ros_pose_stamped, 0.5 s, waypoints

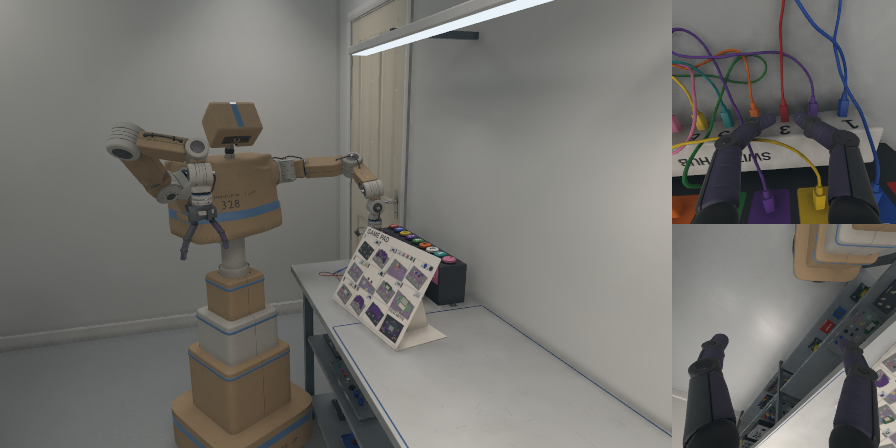R 338 -319 270, 0 0 -100, 0 100 0, 126, tips 0 -74 146, 0 74 147. L 411 426 64, -1 0 -100, -83 55 0, 20, tips 0 20 147, 0 -17 147. Base. Camera 1548 -1019 699, -66 71 -25, 73 68 0
right_pose: {position: {x: 0.3379, y: -0.3192, z: 0.2699}, orientation: {x: 0.000, y: -1.000, z: 0.000, w: 0.001}}
right_gripper: {position: 0.1261}
right_thumb: {thumb_x: 0.0000, thumb_y: -0.0744, thumb_z: 0.1461}
right_index: {index_x: 0.0000, index_y: 0.0737, index_z: 0.1467}
left_pose: {position: {x: 0.4110, y: 0.4257, z: 0.0644}, orientation: {x: 0.472, y: -0.882, z: 0.001, w: 0.004}}
left_gripper: {position: 0.0200}
left_thumb: {thumb_x: 0.0000, thumb_y: 0.0196, thumb_z: 0.1467}
left_index: {index_x: 0.0000, index_y: -0.0170, index_z: 0.1465}
base: {forward: 0.0000, left: 0.0000, turn_left: 0.000}

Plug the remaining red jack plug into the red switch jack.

right_pose: {position: {x: 0.3382, y: -0.3194, z: 0.2698}, orientation: {x: 0.000, y: -1.000, z: 0.000, w: 0.001}}
right_index: {index_x: 0.0000, index_y: 0.0736, index_z: 0.1468}
left_pose: {position: {x: 0.3861, y: 0.3457, z: 0.1062}, orientation: {x: 0.221, y: -0.974, z: -0.021, w: 0.048}}
left_gripper: {position: 0.0187}
left_thumb: {thumb_x: 0.0000, thumb_y: 0.0182, thumb_z: 0.1461}
left_index: {index_x: 0.0000, index_y: -0.0179, index_z: 0.1468}
base: {forward: -0.0001, left: -0.0002, turn_left: 0.000}
